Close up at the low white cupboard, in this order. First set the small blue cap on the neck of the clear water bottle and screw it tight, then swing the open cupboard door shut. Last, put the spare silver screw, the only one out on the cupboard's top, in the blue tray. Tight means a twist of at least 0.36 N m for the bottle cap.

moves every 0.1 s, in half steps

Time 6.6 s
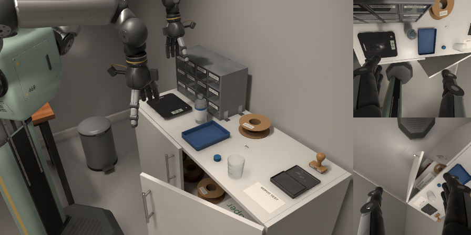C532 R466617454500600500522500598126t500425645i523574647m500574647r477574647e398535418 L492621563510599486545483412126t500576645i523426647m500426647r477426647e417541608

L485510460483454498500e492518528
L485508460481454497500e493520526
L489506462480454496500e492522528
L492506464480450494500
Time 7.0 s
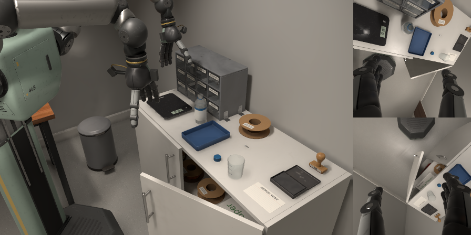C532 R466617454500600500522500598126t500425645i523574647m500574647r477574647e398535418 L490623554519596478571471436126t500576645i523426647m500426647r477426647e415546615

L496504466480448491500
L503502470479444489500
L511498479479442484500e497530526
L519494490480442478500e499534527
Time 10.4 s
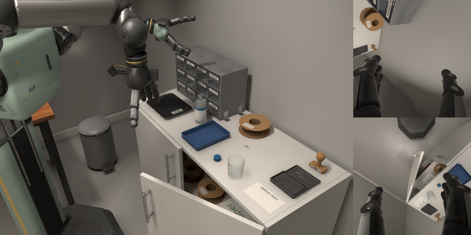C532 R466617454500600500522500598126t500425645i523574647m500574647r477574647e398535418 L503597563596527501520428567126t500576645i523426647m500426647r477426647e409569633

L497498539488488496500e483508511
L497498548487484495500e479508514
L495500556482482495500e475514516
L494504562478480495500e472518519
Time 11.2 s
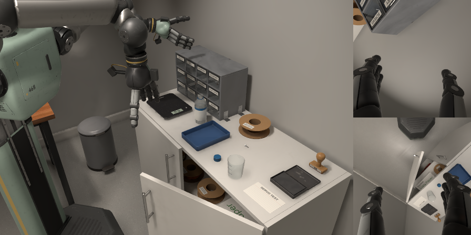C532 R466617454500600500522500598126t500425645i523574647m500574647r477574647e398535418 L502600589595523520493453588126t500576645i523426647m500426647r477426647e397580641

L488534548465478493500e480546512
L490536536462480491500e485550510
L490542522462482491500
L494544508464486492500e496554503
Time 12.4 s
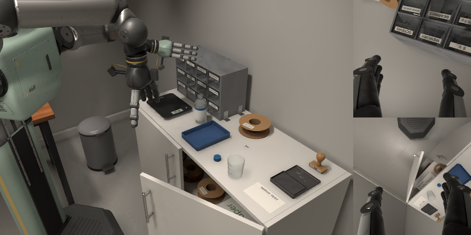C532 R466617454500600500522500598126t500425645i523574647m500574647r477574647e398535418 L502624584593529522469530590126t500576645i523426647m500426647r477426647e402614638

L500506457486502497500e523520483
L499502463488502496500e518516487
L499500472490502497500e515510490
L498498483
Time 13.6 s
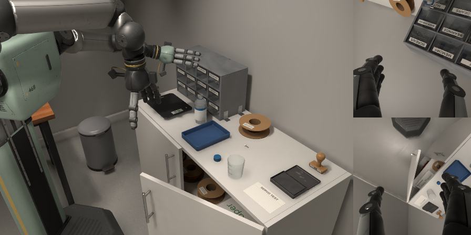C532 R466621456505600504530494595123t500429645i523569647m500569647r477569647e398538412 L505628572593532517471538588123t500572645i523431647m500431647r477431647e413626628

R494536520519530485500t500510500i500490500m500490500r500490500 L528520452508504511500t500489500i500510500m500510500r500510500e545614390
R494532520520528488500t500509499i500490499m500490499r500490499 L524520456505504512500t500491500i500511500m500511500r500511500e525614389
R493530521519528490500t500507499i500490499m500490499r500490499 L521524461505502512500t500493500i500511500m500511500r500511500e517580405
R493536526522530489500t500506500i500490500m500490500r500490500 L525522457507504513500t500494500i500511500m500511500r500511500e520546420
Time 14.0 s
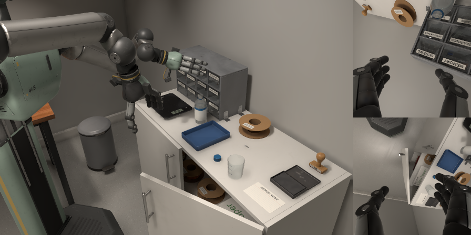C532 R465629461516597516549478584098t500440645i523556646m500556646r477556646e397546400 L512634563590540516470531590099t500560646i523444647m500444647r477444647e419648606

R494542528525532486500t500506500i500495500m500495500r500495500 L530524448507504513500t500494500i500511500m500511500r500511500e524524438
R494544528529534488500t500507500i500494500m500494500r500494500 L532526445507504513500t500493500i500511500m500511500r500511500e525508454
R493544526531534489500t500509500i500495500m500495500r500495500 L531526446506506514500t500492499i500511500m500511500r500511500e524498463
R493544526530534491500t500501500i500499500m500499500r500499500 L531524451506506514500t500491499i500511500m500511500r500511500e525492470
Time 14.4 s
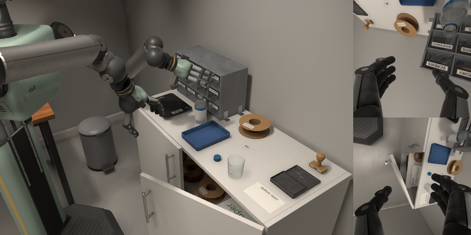C532 R465638468530591529565458563084t500446645i523548646m500548646r477548646e396557390 L520641552586549515470523593079t500553646i523457647m500457647r477457647e424652593

R493544530532532492500t500507500i500494500m500494500r500494500 L531524451506506514500t500491500i500512500m500512500r500512500e530488466
R495544531533532493500t500499499i500498500m500498500r500498500 L527528449506508514500t500490500i500505500m500505500r500505500e530490461
R496542529533530493500t500503499 L525528450505508516500t500490500i500505500m500505500r500505500e525494454
R494544533535530494500t500503500i500499500m500499500r500499500 L522528451506508519500t500490500
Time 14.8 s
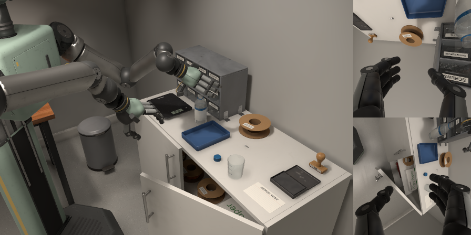C532 R464648475543580541575443533079t500449645i523545646m500545646r477545646e396570383 L527648541580559514473515595059t500543645i523466647m500466647r477466647e430651582

R495542534536528497500t500514500i500494500m500494500r500494500 L517528450506508519500t500490500
R496540537537526499500t500502500i500501500m500501500r500501500 L513530450505510521500t500496499i500504499m500504499r500504499
R497538539538526500500 L510530451504510522500t500499500i500501500m500501500r500501500
R496538546540526501500t500496500e503576495 L507532449505510525500t500498500e515492429
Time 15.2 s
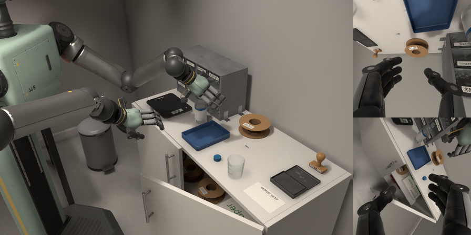C532 R465657483553567552578438499072t500454645i523544647m500544647r477544647e396586379 L531655530570571511477507597048t500536645i523470646m500470647r477470647e434650567

R499536545540524501500e504576500 L502532449505510525500t500494499i500502500m500502500r500502500
R500534547541522504500 L498532449504512527500t500499500i500499500m500499500r500499500
R499534549543522505500 L497532451503512529500t500498500i500499500m500499500r500499500
R499532552543520505500 L492534451503512529500
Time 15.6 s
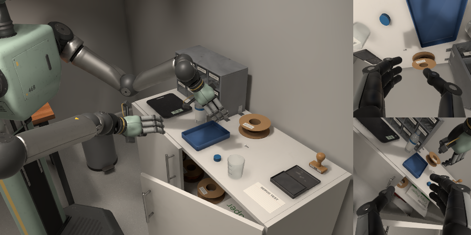C532 R465664494562551560577446467076t500452645i523546646m500546646r477546646e397604380 L531664519554584508485500599046t500533645i523470647m500470647r477470647e437646552

R500532555545518506500 L488536450502514530500
R503530554545516506500e505586532 L487536452501514532500
R504528556544514507500 L484536453501514532500
R505528559545514508500 L484536453498514533500
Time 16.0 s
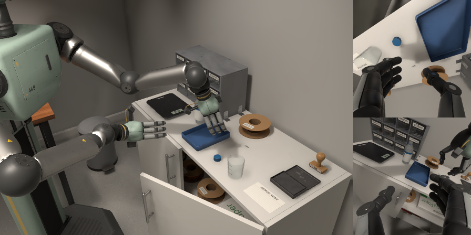C532 R467671505567534566574466442076t500452645i523546646m500546646r477546646e398622387 L529673507533594505496497600046t500532645i523469647m500469647r477469647e441637542

R502528560545512508500 L484538453498514533500
R502526556544510507500 L485534456497514530500
R500524550539508507500e495568552 L486530463497514526500
R501518537528504506500e499546540 L489522474497510519500
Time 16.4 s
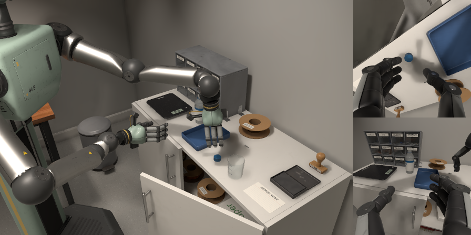C532 R468676517571517569570493429076t500452645i523546646m500546646r477546646e397640398 L526681497510600501508498600046t500532645i523469647m500469647r477469647e447621536

R499510522519502503500e497528526 L491514486499506511500
L493504496500502504500
L496498500
R497498501
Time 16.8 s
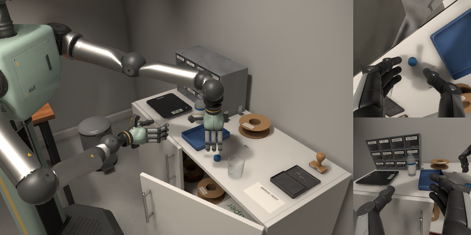C532 R468678520571512569570500428076t500452645i523546646m500546646r477546646e397644401 L525683494504600500511500599046t500532645i523469647m500469647r477469647e448615535

hold
hold
hold
L493498505
R496498503
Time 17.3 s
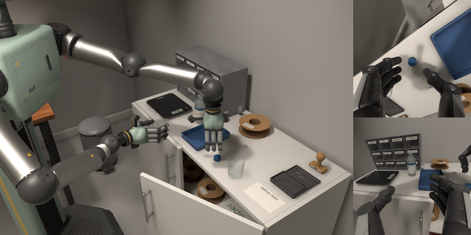C532 R468677520571512569570500429076t500452645i523546646m500546646r477546646e397644401 L525683495504600500511500599046t500532645i523469647m500469647r477469647e447616535

hold
hold
hold
R500504500e502506501 L495502502e502500501
R500518500e502520501 L495516502e502514501
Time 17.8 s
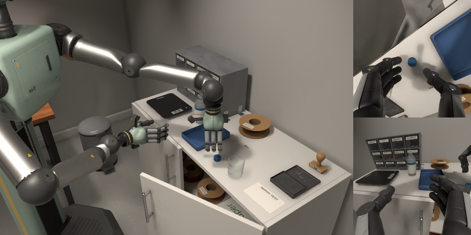C532 R468679520571512569570500428076t500452645i523546646m500546646r477546646e397645401 L525684495504600500511500599046t500532645i523469647m500469647r477469647e448616535

R497532501e502534501 L494532503e500532500
R497536501e502538501 L495536502e500538500
R497530501e502532501 L496530503e500530500
R497516501e502518501 L495514502e501516498
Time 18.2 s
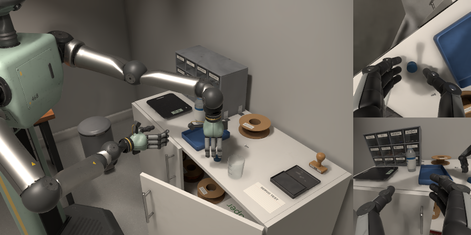C532 R468686521571512569570500429076t500452645i523546646m500546646r477546646e397652401 L525692495504600500511500599046t500532645i523469647m500469647r477469647e448624535

L495502502
hold
L495498502
R500500500
hold
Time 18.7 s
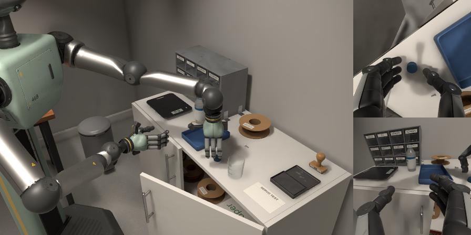C532 R468686520571512569570500429076t500452645i523546646m500546646r477546646e397653401 L525692495504600500511500599046t500532645i523469647m500469647r477469647e448624535

R507496508 L495500502
R515494519 L496502503
R534490539 L501508503499500502500
R554486556e540496556 L504512502
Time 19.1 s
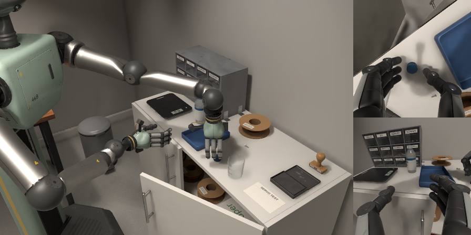C532 R472685525571512569570500429076t500452645i523546646m500546646r477546646e400653406 L526693495503600500511500599046t500532645i523469647m500469647r477469647e448624535

R566484567e546492570 L504516502
R570486574499500502500e544492578 L504518502500500500500e497500489
R568488573e538494582 L499518502e496506491
R570490574e530500589 L495518502e495512493
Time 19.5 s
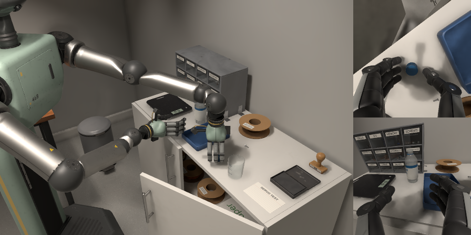C532 R487683540571512570570500429076t500452645i523546646m500546646r477546646e409652422 L527698495502600500511500599046t500532645i523469647m500469647r477469647e447623533

R570494572497502501500e518510594 L495512502e494514494
R565500569e510512596 L493508501i500501500m500501500r500501500e496512495
R558504561 Lt500496500i500504500m500504500r500504500e497508496
R550506551e503498588 Lt500492500i500508500m500508500r500508500
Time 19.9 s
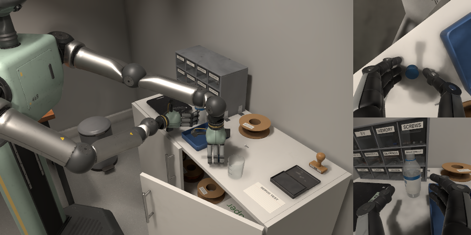C532 R503682556571513569570500428076t500452645i523546646m500546646r477546646e412653442 L527700495503600499511500599044t500532645i523470647m500470647r477470647e446626533

R543506543e496502584 Lt500490500i500510500m500510500r500510500
R535510537e494500579 Lt500494500i500504500m500504500r500504500
R525508525 Lt500496499i500502499m500502499r500502499
R514504516 Lt500493498i500504499m500504499r500504499
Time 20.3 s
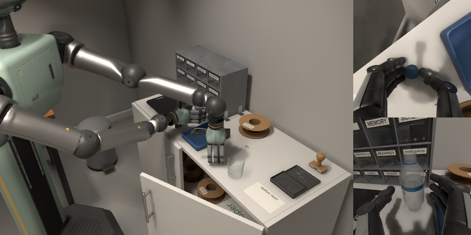C532 R511684564571513569570499428076t500452645i523546646m500546646r477546646e412653458 L527700495503600499511500599028t500524645i523477646m500478647r477478647e446627533

R505500507 Lt500492498i500505499m500505499r500505499
R500498500
Lm500505499
Li500502500m500507499r500502500
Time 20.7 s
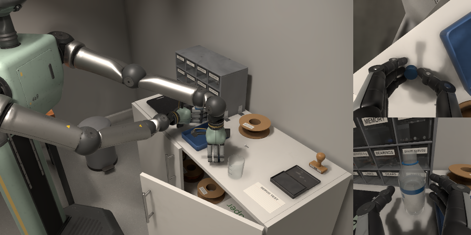C532 R512685565571513569570499428076t500452645i523546646m500546646r477546646e412652461 L527700495503600500511500599024t500519644i523482646m500478647r477482646e446627533

Li500502500
Lm500508498r500502500
Lt500495499i500502500
Lm500508498
Lt500494499r500501500
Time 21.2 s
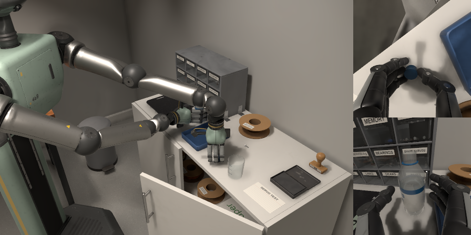C532 R512685565571514569570499428076t500452645i523546646m500546646r477546646e412652461 L527700495503600500511500599023t500519644i523484646m500478647r477484646e446627533

Li500501500m500509498
Lr500502500
R497496496 L491498500
hold
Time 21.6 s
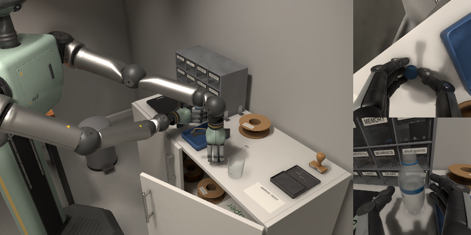C532 R512685565571514569570499428076t500452645i523546646m500546646r477546646e412652461 L527700495503600499511500599023t500519645i523485646m500479647r477485646e446627533

Lt500493498i500501500m500510498
hold
hold
R501500503 L493498501
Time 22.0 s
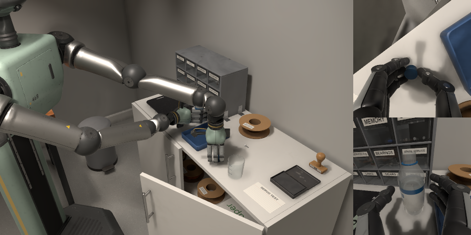C532 R513685565571514569570499428076t500452645i523546646m500546646r477546646e412652461 L527700495503600499511500599023t500519645i523486645m500479647r477485646e446627533

R502502505t500502500i500498500m500498500r500498500
R500500504t500505500i500495500m500495500r500495500
Ri500495500m500495500r500495500
Rt500504500i500495500m500495500r500495500
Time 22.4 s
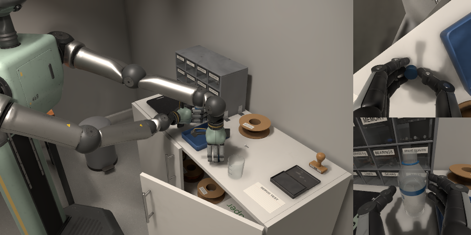C532 R513685566571513569570499428068t500456645i523542646m500542646r477542646e411652463 L527700495503600499511500599023t500519645i523486645m500479647r477485646e446627533

Rt500504500i500495500m500495500r500495500
Rt500504500i500495500m500495500r500495500
Rt500505500i500495500m500495500r500495500
Rt500505500i500495500m500495500r500495500
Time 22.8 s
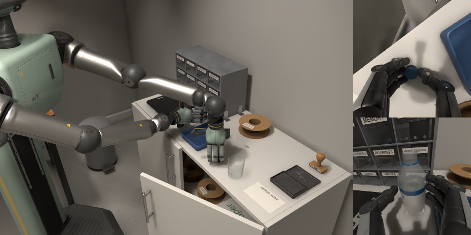C532 R513685566571514569570499428058t500460645i523536647m500536647r477536647e411652463 L527700495503600499511500599023t500519645i523486645m500479647r477485646e446627533

Rt500505500i500495500m500495500r500495500
Rt500505500i500495500m500495500r500495500
Rt500505500i500495500m500495500r500495500
Rt500505499i500498500m500498500r500498500
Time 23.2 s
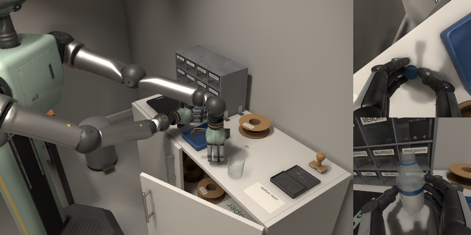C532 R513685566571514569570499428052t500463645i523533647m500533647r477532647e411652463 L527700495503600499511500599023t500519645i523486645m500479647r477485646e446627533

Rt500516497i500493499m500493499r500493499
Rt500526492i500487497m500487497r500488497
Rt500529491i500485497m500485497r500485497
Rt500529491i500483496m500483496r500484496
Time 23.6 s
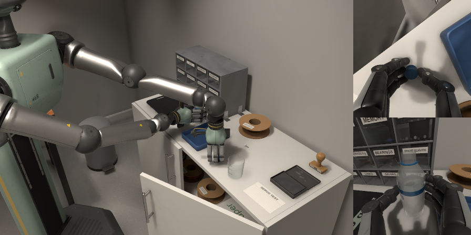C532 R513685566571514569570499428049t500466645i523533647m500533647r477532647e411652463 L527700495503600499511500599023t500519645i523486645m500479647r477485646e446627533

Rt500528491
hold
hold
Le497508496
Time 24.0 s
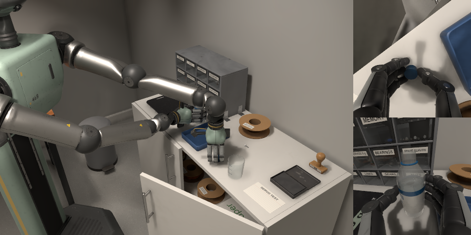C532 R513685566571514569570499428049t500466644i523533647m500533647r477532646e411652463 L527700495503600499511500599023t500519645i523486645m500479648r477485646e446627533

Le491526495
Lt500494498m500509497r500501500e487536491
L494498499r500499500e486528488
Lm500510496r500500499e490516485
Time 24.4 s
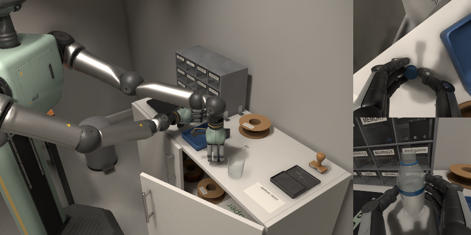C532 R513685566571514569570499428049t500466644i523533647m500533647r477532646e411652463 L527700495502600499510501599023t500519645i523486645m500479647r477485646e443634532

Le492508482
Lr500502500
Lt500493498m500511497r500502500e500488484
Le501478478
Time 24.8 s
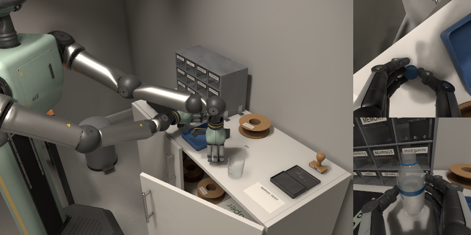C532 R513685566571514569570499428049t500466644i523533647m500533647r477532646e411652463 L527700495502600499510501599023t500519645i523486645m500479647r477485646e441636529

Le504470480
L495496502503500499500e507464483
R498496499 L495492502503498499500e507468488
R498492499 L495484502501494498500e505480491
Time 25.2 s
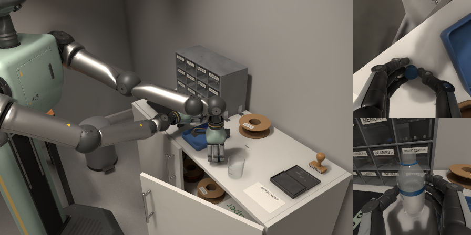C532 R513685566571514569570499428049t500466644i523533647m500533647r477532646e411652463 L527700495503600500509500600023t500519645i523486645m500479647r477486646e442631525

R497482496 L493474501500486500500e503488495
R497472496 L493462501500478500500
R497464494502502501500 L493452501501470498500
R498458487 L493444501501462498500
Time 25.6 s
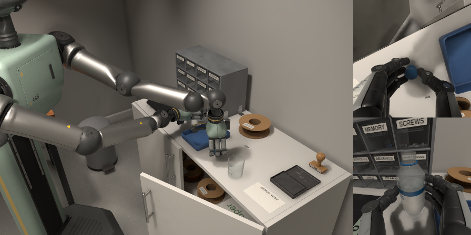C532 R513679565572514568569500427049t500466644i523533647m500533647r477532646e413651460 L527692495503600500490501600023t500519645i523486645m500479647r477486646e441631524

R500458479500502500500 L492434502500450500500
R501462469500504500500e513488464 L489422503498438499500
R502472454501506498500e508492455 L488416505497432496500
R504484437501506498500 L488414505496428495500
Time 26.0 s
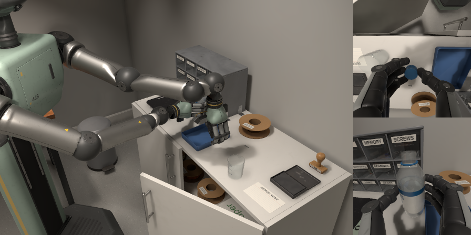C532 R514673557574514566566500425049t500466644i523533647m500533647r477532646e415649451 L526675495505600499446504584023t500519645i523486645m500479647r477486646e442625523

R504494425500508500500 L487414507495426497500
R506496421500508500500 L487414507496428500500
R507496420500508500500e494502443 L489416508496428500500
R507496420500510500500e494500443 L488422505494428499500e501422485
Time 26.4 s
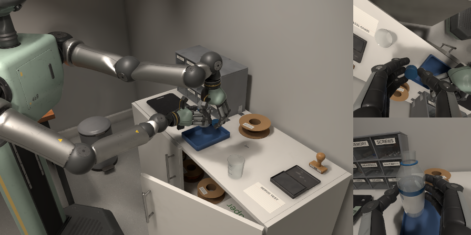C532 R516673539578514561561500421049t500466644i523533647m500533647r477532646e413651437 L525657496507600497410508542023t500519645i523486645m500479647r477486646e444614522

R505496423501510498500e492502448 L488436505496428500500
R505498423501508498500e488502450 L487448502495428502500
R506498421500508500500e485500451 L489462503495426502500
R508498422500508500500e486498454 L491476504495426502500
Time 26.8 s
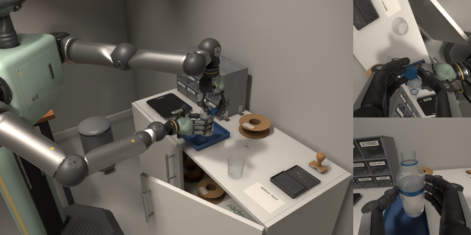C532 R518673522582514555556500417049t500466644i523533647m500533647r477532646e410651424 L524647496507600497401507487023t500519645i523486645m500479647r477486646e444601519

R507498424500508500500e485498456 L494488503495426502500
R508498422500508500500e485498456 L495498502495424502500r500500501
R506506430498508499500e485500465 L495500502496424503500
R504514441499508497500e486502475 L495500502496424503500
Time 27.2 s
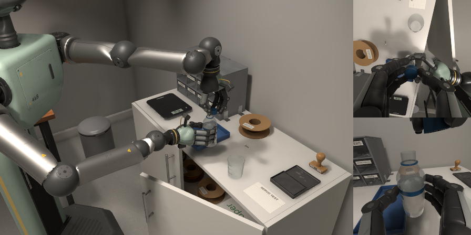C532 R520674506586514550550500414049t500466644i523533647m500533647r477532646e406651414 L524647496506600498425503434023t500519645i523486645m500479647r477485647e443598519

R502522454501506498500 L494502503495426502500
R501532464500504500500 L494504503495426502500m500509497r500501499
R501532473500504500500 L495506504496428503500t500494498r500500499
R500532479 L494510506498430504500
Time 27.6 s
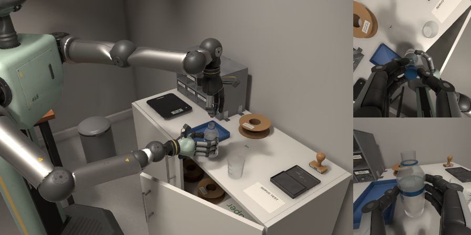C532 R521681498587514547548500412049t500466644i523533647m500533647r477532646e404653412 L524648496505600498471499404023t500519645i523486645m500479647r477485646e443598519

R499524488500502500500 L495516509498436504500m500510497
R497516496 L495522509498442504500t500493498m500511497r500501500
R497510501 L494526511500446504500
R497506501 L495530513500448504500
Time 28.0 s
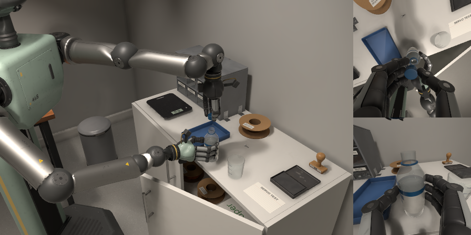C532 R521685497587514547547500412049t500466644i523533647m500533647r477532646e402655413 L524654498502600499515498401023t500519645i523486645m500479647r477485646e444600520

L495532513500452504500
L495530513499458506500
L496522512500466504500
L495516509501476503500
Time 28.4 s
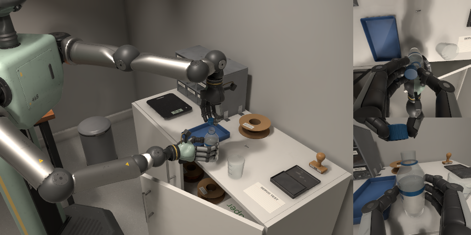C532 R521685497587514547547500412049t500466644i523533647m500533647r477532646e402655413 L524660500498600499542500409023t500519645i523486645m500479647r477485646e445603521

L494508506502488501500
L494502503500496500500
hold
hold
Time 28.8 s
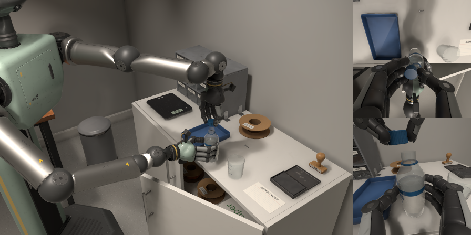C532 R521685497587514547547500412049t500466644i523533647m500533647r477532646e402655413 L524661500498600499546500411023t500519645i523486645m500479647r477485646e445604522

hold
hold
hold
L495498504
hold
